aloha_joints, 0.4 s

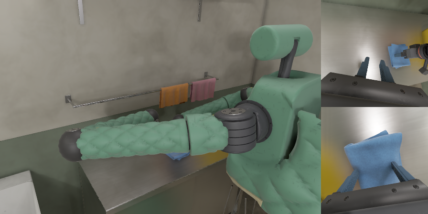R joints 68 39 -96 103 67 -74 -105, 718 -123 33, 0 0 -100, 12 99 0, 94. L joints 79 51 -97 123 51 -58 60, 723 119 212, 42 -28 -86, -40 -91 10, 30. Torso joints 921. Base. Camera -270 881 948, 70 -59 -40, -64 -77 3
[1.371, 0.885, -1.692, 2.140, 0.893, -1.013, 1.045, 0.28, 1.182, 0.679, -1.676, 1.792, 1.167, -1.299, -1.836, 0.85, 0.921, 0.000, 0.000, 0.000]

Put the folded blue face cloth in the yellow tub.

[1.371, 0.885, -1.692, 2.140, 0.894, -1.012, 1.044, 0.28, 1.182, 0.678, -1.676, 1.790, 1.168, -1.298, -1.837, 0.82, 0.921, 0.000, 0.000, 0.000]
